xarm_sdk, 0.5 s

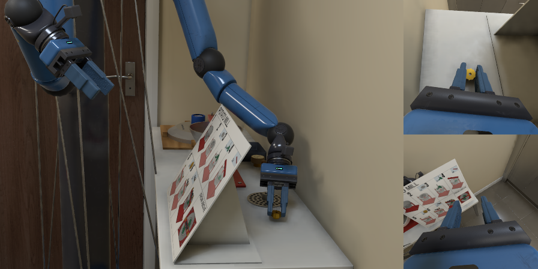R 412 -314 363, 70 33 -64, 42 -91 0, 47. L 590 101 33, 41 -58 -71, -82 -58 0, 23. Base. Camera 1234 -898 537, -65 71 -26, 73 68 4
right.set_servo_cartesian([411.6, -313.9, 363.2, -179.8, -50.2, 24.8])
right.set_gripper_position(423)
left.set_servo_cartesian([589.7, 101.1, 33.1, 179.8, -45.1, -54.5])
left.set_gripper_position(210)
base.move(0.0, 0.0, 0.0)

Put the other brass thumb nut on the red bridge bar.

right.set_servo_cartesian([410.9, -313.9, 363.4, -179.9, -50.2, 24.9])
left.set_servo_cartesian([552.5, 110.7, 138.9, 179.3, -46.9, -56.7])
left.set_gripper_position(1)
